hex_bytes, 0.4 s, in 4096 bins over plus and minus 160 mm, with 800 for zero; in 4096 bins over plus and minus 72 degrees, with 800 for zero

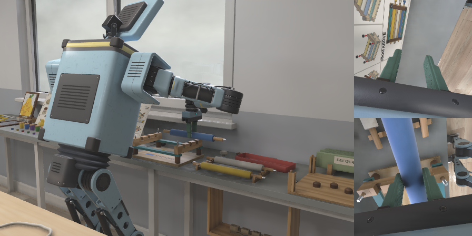R 75 361 1723, 0 100 -1, -59 0 -81, 33. L -361 342 2066, 0 100 0, -59 0 -81, 40. Base. Camera 1274, 0 16 99, 100 -1 0

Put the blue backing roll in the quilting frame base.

26C88C8008067FF801FF7800800800800800800A2F800800800
